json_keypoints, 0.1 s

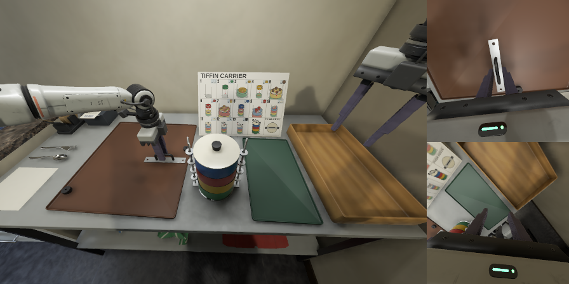R 411 -340 273, 0 0 -100, -80 -60 0, 60. L 535 210 43, 0 0 -100, 100 -3 0, 25. Base. Head 0 45. Camera 151 0 501, 71 0 -71, 0 -100 0
{"right": {"points": [411.5, -339.5, 393.5, 443.3, -315.6, 273.5, 379.6, -363.5, 273.5]}, "left": {"points": [535.1, 210.2, 163.3, 557.4, 209.1, 43.2, 512.1, 210.3, 43.4]}, "base": [0.0, 0.0, 0.000], "head": [-0.001, 0.786]}

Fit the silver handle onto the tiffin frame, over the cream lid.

{"left": {"points": [534.9, 210.2, 163.3, 544.7, 209.4, 43.3, 524.4, 209.9, 43.3]}}
